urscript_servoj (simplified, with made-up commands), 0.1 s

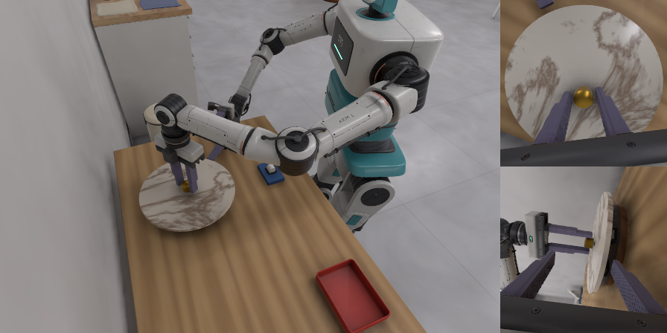R joints 64 25 -104 78 -129 -29 -74, 537 111 87, 34 94 -1, 0 -1 -100, 96. L joints 76 31 -69 61 -107 96 -97, 595 268 77, 1 0 -100, -83 56 -1, 41. Torso joints 395. Base. Camera 423 869 746, -1 -71 -71, -100 2 0
right: servoj([1.1110, 0.4295, -1.8113, 1.3596, -2.2457, -0.5023, -1.2979])
right: rq_move(64)
left: servoj([1.3256, 0.5471, -1.1992, 1.0715, -1.8717, 1.6712, -1.6987])
left: rq_move(173)
set_torso([0.395])
set_base([0.000, 0.000, 0.0000])

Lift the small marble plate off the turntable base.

left: servoj([1.3347, 0.5504, -1.2178, 1.0703, -1.8559, 1.6630, -1.9419])
left: rq_move(252)
